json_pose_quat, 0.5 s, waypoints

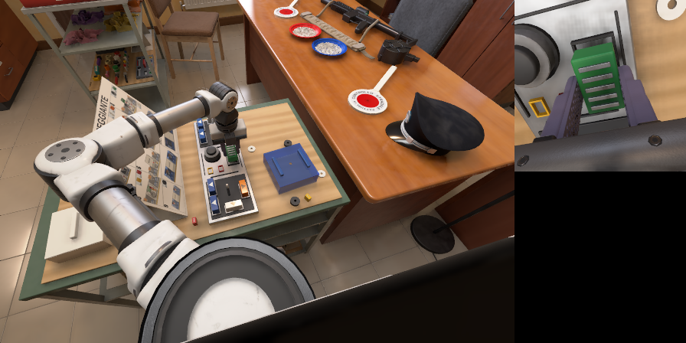R 743 -58 73, -1 0 -100, 0 -100 0, 35. Base. Camera 239 -19 674, 54 -15 -83, -26 -97 0
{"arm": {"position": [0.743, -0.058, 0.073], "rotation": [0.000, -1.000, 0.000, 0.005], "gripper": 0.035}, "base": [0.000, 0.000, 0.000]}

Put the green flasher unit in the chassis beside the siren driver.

{"arm": {"position": [0.743, -0.058, 0.067], "rotation": [-0.001, -1.000, -0.001, 0.004], "gripper": 0.000}}
